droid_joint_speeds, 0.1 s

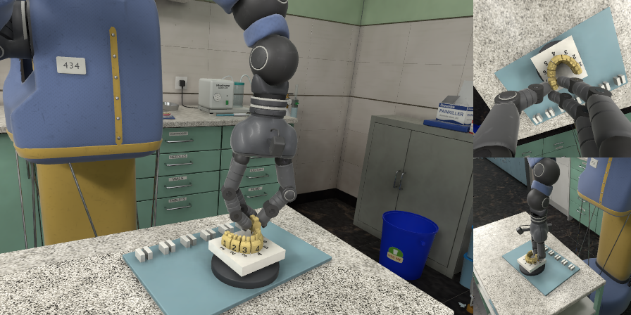R joints 124 -7 -126 100 -49 27 -52, 667 197 948, 1 -5 -100, -38 -92 4, 1, tips 0 -13 175, 15 18 178, -15 3 176. Torso joints 648. Base. Camera 1118 -103 1201, -84 48 -27, 48 88 6

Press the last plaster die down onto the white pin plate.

[-0.02, -0.01, -0.01, -0.01, 0.00, -0.01, 0.00, 1.00, 0.000, 0.000, 0.000, 0.000, 0.000, 0.000, 0.000, 0.000, 0.000, 0.000, 0.000, 0.000, 0.00]
